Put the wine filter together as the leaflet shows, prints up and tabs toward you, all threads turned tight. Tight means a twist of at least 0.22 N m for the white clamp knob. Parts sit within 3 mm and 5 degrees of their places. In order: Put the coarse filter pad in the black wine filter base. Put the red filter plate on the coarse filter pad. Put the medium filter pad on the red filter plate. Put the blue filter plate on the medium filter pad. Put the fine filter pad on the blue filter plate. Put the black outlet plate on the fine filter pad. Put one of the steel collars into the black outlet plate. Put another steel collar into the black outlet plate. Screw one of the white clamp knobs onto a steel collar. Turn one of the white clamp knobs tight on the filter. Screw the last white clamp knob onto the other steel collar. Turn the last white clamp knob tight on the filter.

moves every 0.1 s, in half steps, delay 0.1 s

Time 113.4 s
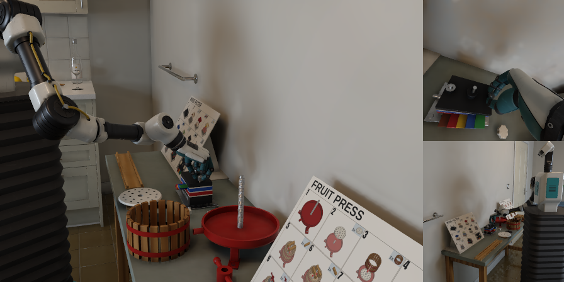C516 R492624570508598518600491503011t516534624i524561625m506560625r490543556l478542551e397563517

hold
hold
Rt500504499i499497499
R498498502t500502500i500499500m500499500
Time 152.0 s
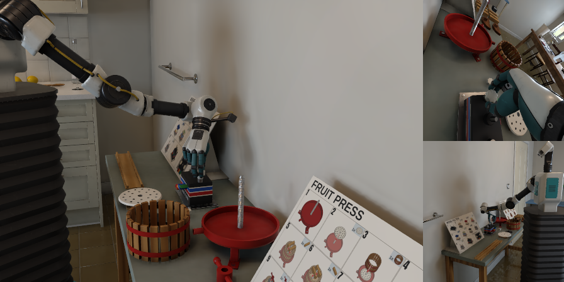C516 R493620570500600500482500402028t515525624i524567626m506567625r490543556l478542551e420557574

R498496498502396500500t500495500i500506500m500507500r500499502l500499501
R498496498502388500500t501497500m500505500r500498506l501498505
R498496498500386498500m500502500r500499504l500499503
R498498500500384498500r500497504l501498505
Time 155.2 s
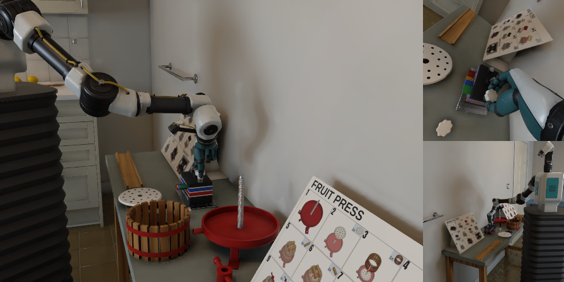C516 R493620570500600500496500600027t514526624i525568626m506568626r490540565l479539559e422549529

R498496498498568498500t503516495r500500497l501501498
R498496498500572500500l501501498
R498498498500572500500i498488497r500500497l501501498
R498496498500570498500r500500497l500500498
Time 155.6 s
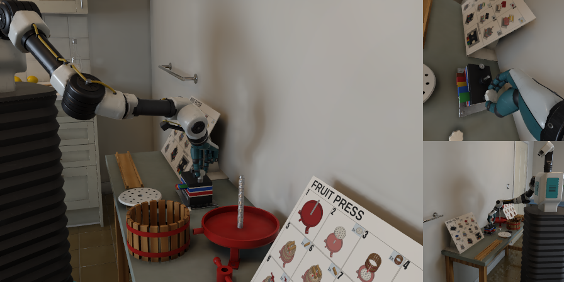C516 R493620570499600500545500589026t515527624i525567626m507568625r490540561l479540555e413549514

R496496501500566498500
R496496501500568498500r500501498l500500498
R498496500500570500500
R498496500500572500500
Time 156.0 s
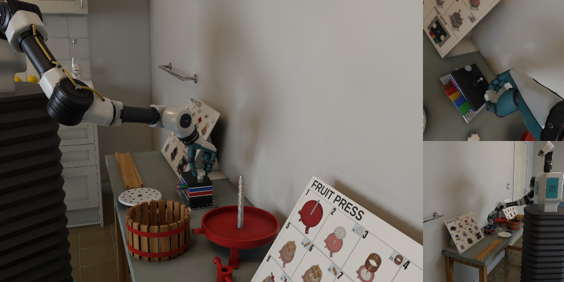C516 R492620570500600500577500564026t515526624i525567626m507568625r490540558l479540553e408552512

R498496500500582500500r499501499l500501499
R498496500498596498500
R498496500498608498500
R498496500498610500500i498489497r500501499l500501499
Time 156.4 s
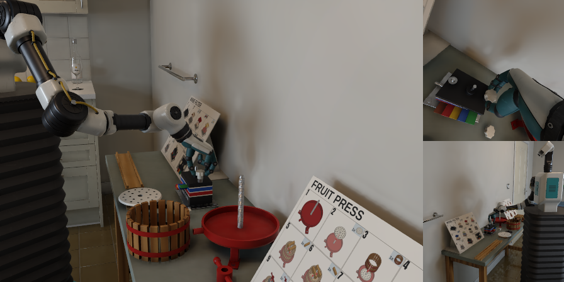C516 R492620570500600501599500512026t516526624i525567626m507567625r490542557l478541552e402562520

R498496500498610500500
R498496500498608500500
R498496500498608500500
R498496500498608500500
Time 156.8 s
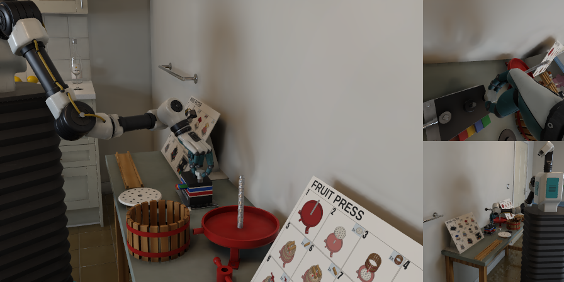C516 R492620570500600501580501440026t516525624i525566626m507566625r490542556l478542551e402571543

R498496500498610500500
R498496500498608500500t502519495i498491497m499493497r500501500
R498496498500592500500
R498496498500570500500
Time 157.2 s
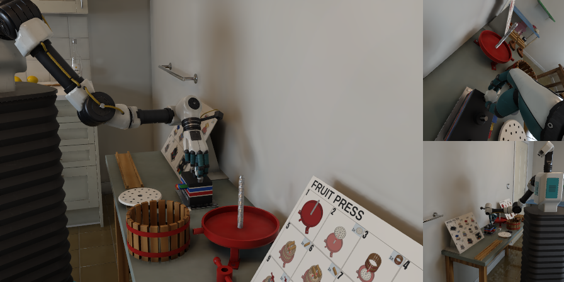C516 R492620570500600500516500401026t515525624i524566626m507566625r490542556l478542551e413565565

R498496498500556500500
R498496498500552500500
R498494498500542500500
hold
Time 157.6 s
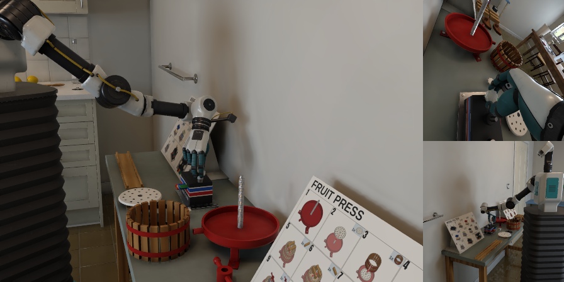C516 R493620570500600500472500404026t514525624i524566625m506567625r490543556l478542551e423553576

R496494499
R496494499500500498500
Rt505518495
hold
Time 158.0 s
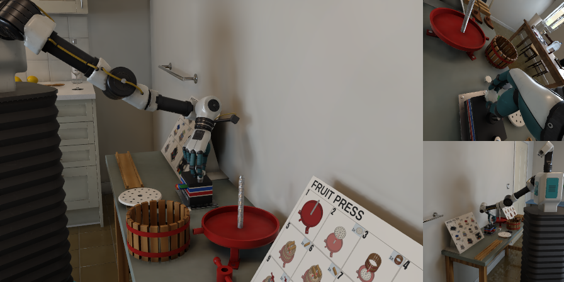C516 R493620570500600500463500407026t513526624i524566625m506567625r490543556l478542551e425549579

R496496499500498500500t504514497i499493498m500494498
R498496498500486500500t501505499i500498499m500498499
R498496498500472500500t499499500i500501500m500501500
R498496498500450500500t499497500i500503500m500503500
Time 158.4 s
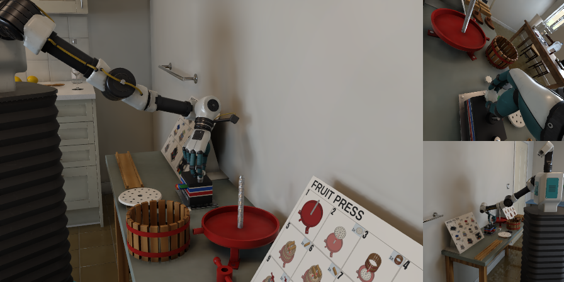C516 R493620570500600500469500405027t514525624i524567625m506567625r490543556l478542551e423553576

R496496499500432500500t499495500i500505500m500505500
R494496499500412500500t500495500i500506500m500506500r500498503l501498502
R496496499500398500500t501496500m500504500r500497504l500499503
R496496499500388500500t501499500r500498507l501498506
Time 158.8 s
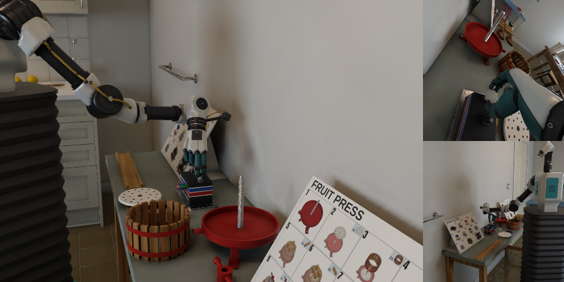C516 R493620570500600500510500400036t513520624i524572625m506572625r490543557l478542551e414564567

R496496501500384500500l500499503
R498496500500382498500t501501500r500500504
R498498500502380500500r500500502l500500502
R498498500502380500500r500500502
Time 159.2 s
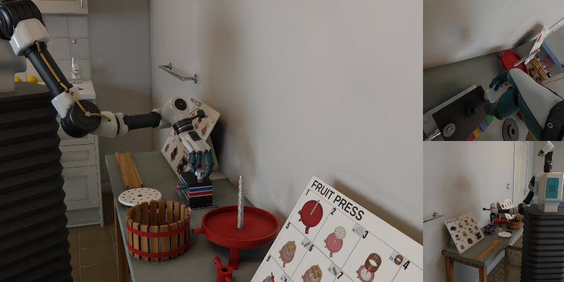C516 R492620570500600499578500437039t514519624i524574625m506574625r490540563l478540556e402571545

R498496500502384500500r500500502
R498496500502390500500l500500502
R500496500502400500500
R502496502502410500500
